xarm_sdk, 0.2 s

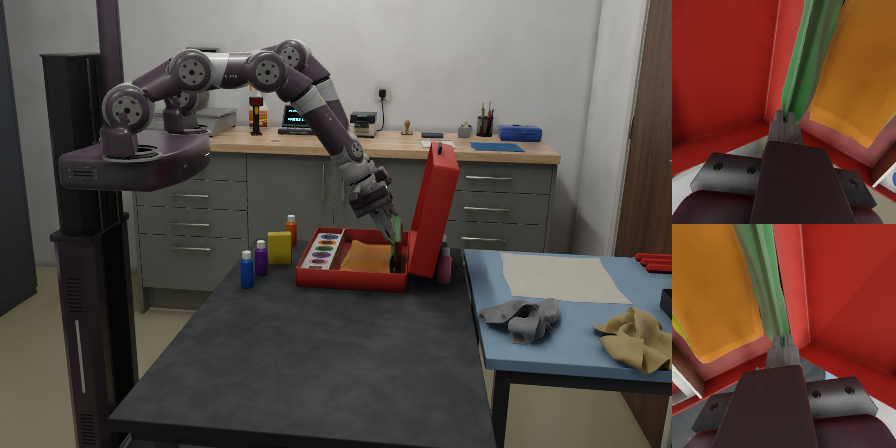R 640 -34 124, 49 -1 -87, 87 -1 49, 4. L 644 163 127, 59 -3 -81, -81 1 -59, 4. Base. Camera 668 -1562 586, -10 96 -28, 99 11 1
right.set_servo_cartesian([640.0, -34.1, 124.2, 150.9, 0.0, 89.2])
right.set_gripper_position(34)
left.set_servo_cartesian([643.9, 162.8, 126.7, -143.8, -1.1, -91.6])
left.set_gripper_position(33)
base.move(0.0, 0.0, 0.0)

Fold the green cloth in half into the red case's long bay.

right.set_servo_cartesian([621.7, -35.2, 110.1, 152.4, 0.1, 88.7])
right.set_gripper_position(0)
left.set_servo_cartesian([625.1, 163.4, 112.3, -145.4, -1.1, -91.2])
left.set_gripper_position(0)
base.move(0.0, 0.1, 0.0)
